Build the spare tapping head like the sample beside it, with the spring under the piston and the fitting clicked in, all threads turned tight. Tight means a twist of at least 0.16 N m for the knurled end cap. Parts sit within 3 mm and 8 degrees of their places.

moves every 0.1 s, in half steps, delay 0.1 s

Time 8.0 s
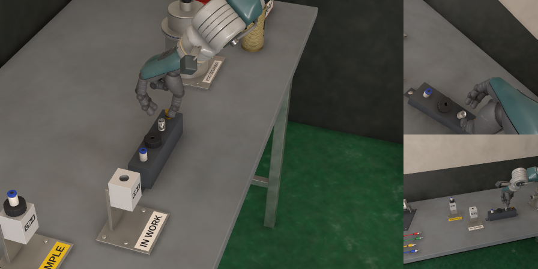C539 R485682497500600500405500532024t515527625i524566625m506566625r490540566l479539559e572611540

R502530501
R503524499
R503514497
R501504498
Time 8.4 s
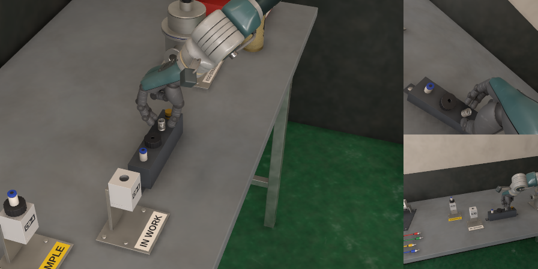C539 R485688497500600500405500532024t515527625i524566625m506566625r490540566l479539559e571614539

hold
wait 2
Rt500506500i500496501m500495500
hold
Rt500506500i500495500m500495500
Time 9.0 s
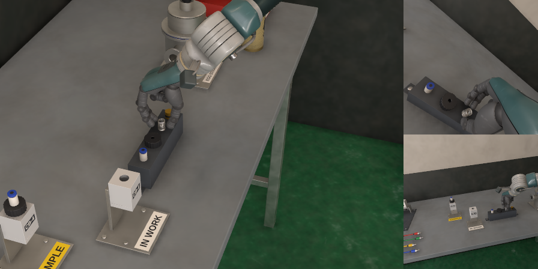C539 R485688497500600500405500532019t515530625i524564626m506564626r490540566l479539559e571615539

Rt500505500i500493500m500495500
Rt500505500i500493500m500495500
Rt500505500i500493500m500494500
Rt500502499m500499499
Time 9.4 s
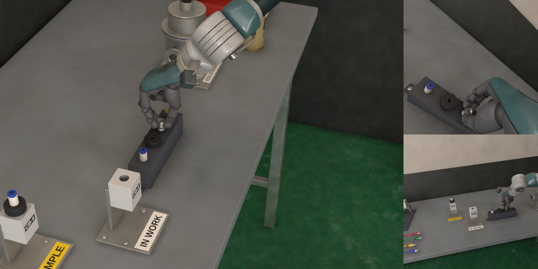C539 R485688497500600500405500532008t515535625i524557626m506559626r490540566l479539559e571615539

Rt500504498i499498498m500498498l500500499
Rr500500498
Ri500500499l500500498
Ri500499500r500501498
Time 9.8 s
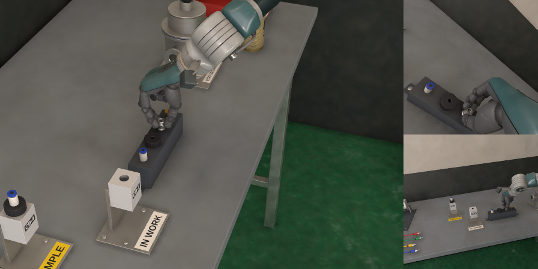C539 R485688498500600500405500532007t515535624i524556625m506558625r490540565l479539558e571615539

hold
hold
R501486496
R501470496
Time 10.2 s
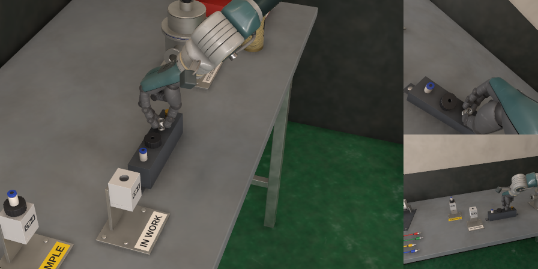C539 R485688497500600500405500532007t515535624i524556626m506558625r490541563l479539557e571615539

R500452489
R498444476
R492448446
R483458417
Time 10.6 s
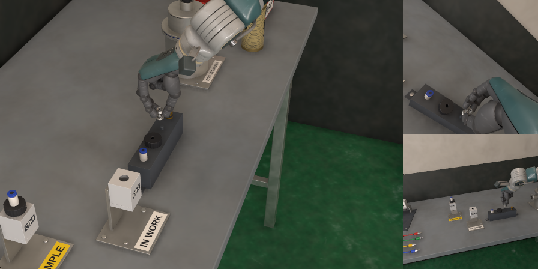C539 R484679495500600500405500532007t515535624i524556626m506558625r490541563l479539557e571612539

R479466399e442478443
R478466394
R480462395
R480464395
